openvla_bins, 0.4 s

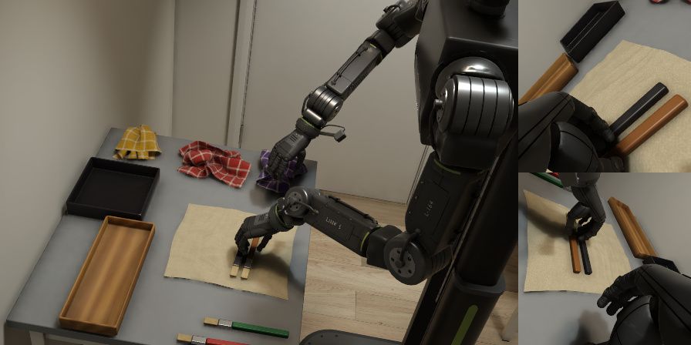R 72 6 1623, -11 77 63, -79 31 -52, 39, tips 12 14 104, 18 65 105, 3 66 105, -11 66 102, -23 67 92. L -12 172 1513, -11 77 62, 97 21 -10, 17, tips 12 -26 104, 18 -56 105, 3 -56 105, -10 -55 103, -23 -54 92. Base. Camera 1111, 11 -77 -63

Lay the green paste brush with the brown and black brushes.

128 128 128 128 128 128 123 128 128 128 128 128 128 128 128 128 128 128 128 128 128 128 128 128 128 128 128 128 66 128 131 128 128 128 128 128 128 128 128 128 128 128 125 128 128 128 128
